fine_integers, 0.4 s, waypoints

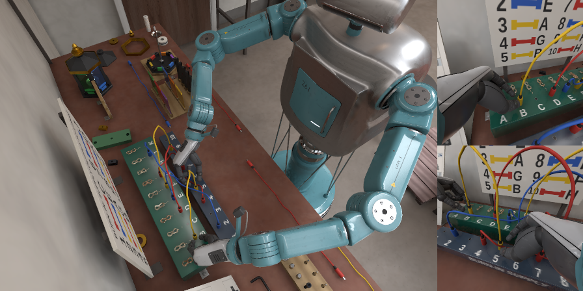R 620 -1 71, 3 62 -79, 100 -6 -1, 10, tips 15 29 124, 15 65 125, 6 43 74. L 703 183 94, 3 -64 -77, -100 -4 0, 4, tips 16 -33 124, 17 -60 125, 7 -45 63. Base. Camera 753 401 890, -28 -48 -83, -85 52 -2
61985,-86,7116,-18952,-17799,-6439,1018,1502,2889,12427,1538,6481,12484,604,4333,7419,70304,18341,9412,18654,-17867,6792,404,1588,-3340,12444,1666,-6027,12545,680,-4462,6296,0,0,0

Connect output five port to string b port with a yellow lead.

56516,-1915,10867,-20065,-19655,-6745,1027,1519,2799,12440,1520,6613,12491,578,4390,7574,69475,22607,14179,18776,-19199,8525,899,1592,-3130,12444,1547,-6427,12536,680,-4382,6952,-46,-40,-1
